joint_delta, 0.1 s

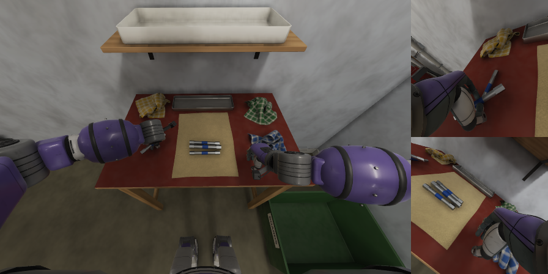R joints 65 66 -97 134 10 -64 84, 333 -185 63, 0 1 -100, 99 10 0, 24, tips 15 27 125, 21 66 125, 4 66 125, -13 66 121. L joints 64 46 -85 103 24 -90 116, 445 242 24, 0 0 -100, -63 -78 0, 4, tips 18 -33 106, 18 -59 107, 6 -45 64, -10 -42 57. Torso joints 521. Base. Head 0 54. Camera 98 0 567, 58 0 -81, 0 -100 0

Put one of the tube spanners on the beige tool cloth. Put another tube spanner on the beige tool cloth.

R500500500500500500500501t499500500i500500500m500500500r500500500 L501498487526482521468496t501498499i501502499m500500500r500501501 B500500500 E500500
